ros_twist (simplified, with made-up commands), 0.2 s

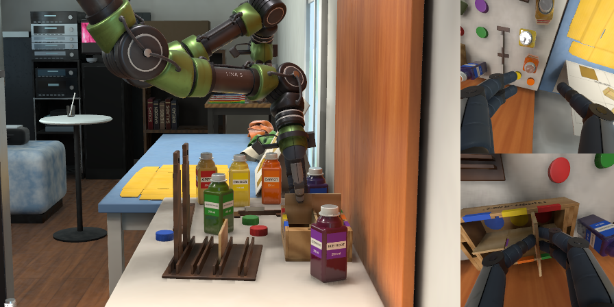R 586 28 103, 14 14 -98, -1 99 14, 0, tips 0 -9 144, 12 7 146, -12 7 146. L 513 423 281, 0 0 -100, -17 98 0, 60, tips 0 39 146, 12 -38 147, -12 -38 147. Base. Camera 475 -1487 425, -2 99 -15, 100 2 0

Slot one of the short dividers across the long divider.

right_twist: {linear: {x: -0.001, y: -0.002, z: -0.024}, angular: {x: 0.00, y: 0.00, z: 0.00}}
right_gripper: {position: 0.000}
right_thumb: {thumb_x: 0.000, thumb_y: 0.000, thumb_z: 0.000}
right_index: {index_x: 0.000, index_y: 0.000, index_z: 0.000}
right_middle: {middle_x: 0.000, middle_y: 0.000, middle_z: 0.000}
left_twist: {linear: {x: 0.000, y: 0.000, z: 0.000}, angular: {x: 0.00, y: 0.00, z: 0.00}}
left_gripper: {position: 0.060}
left_thumb: {thumb_x: 0.000, thumb_y: 0.000, thumb_z: 0.000}
left_index: {index_x: 0.000, index_y: 0.000, index_z: 0.000}
left_middle: {middle_x: 0.000, middle_y: 0.000, middle_z: 0.000}
cmd_vel: {linear: {x: 0.000, y: 0.000}, angular: {z: 0.00}}
